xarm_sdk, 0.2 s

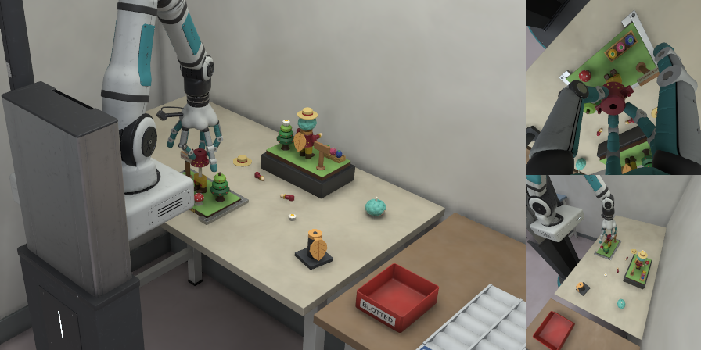R 417 148 140, 0 0 -100, 100 -4 0, 33, tips 0 -25 146, 90 -29 145, 14 20 146, -14 20 146, -93 -30 144. Base. Camera -848 -1222 1176, 64 57 -51, 67 -74 2
arm.set_servo_cartesian([416.6, 147.7, 139.7, 179.9, -0.3, 87.6])
arm.set_gripper_position(178)
arm.move_thumb(0.0, -24.9, 145.8)
arm.move_index(89.7, -29.1, 145.0)
arm.move_middle(14.4, 19.6, 146.0)
arm.move_ring(-14.4, 19.7, 145.8)
arm.move_little(-92.6, -30.1, 144.2)
base.move(0.0, 0.0, 0.0)

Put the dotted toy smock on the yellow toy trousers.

arm.set_servo_cartesian([417.3, 147.5, 134.9, 179.9, -0.3, 87.6])
arm.set_gripper_position(98)
arm.move_thumb(0.0, -16.9, 142.4)
arm.move_index(89.7, -29.3, 145.0)
arm.move_middle(10.2, 13.9, 143.2)
arm.move_ring(-10.0, 13.8, 142.7)
arm.move_little(-93.0, -30.2, 143.9)
base.move(-0.1, 0.1, 0.0)
